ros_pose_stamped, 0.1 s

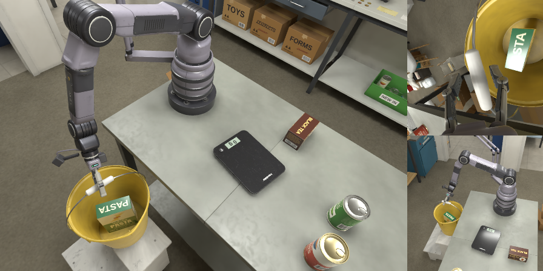R 436 -284 888, 54 13 -83, -67 -53 -52, 46. Camera 768 -26 1609, -60 7 -80, 4 100 6
pose: {position: {x: 0.4363, y: -0.2844, z: 0.8884}, orientation: {x: -0.846, y: 0.447, z: -0.219, w: 0.194}}
gripper: {position: 0.0461}

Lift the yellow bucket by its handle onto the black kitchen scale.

pose: {position: {x: 0.4302, y: -0.2870, z: 0.8864}, orientation: {x: -0.850, y: 0.450, z: -0.211, w: 0.173}}
gripper: {position: 0.0061}
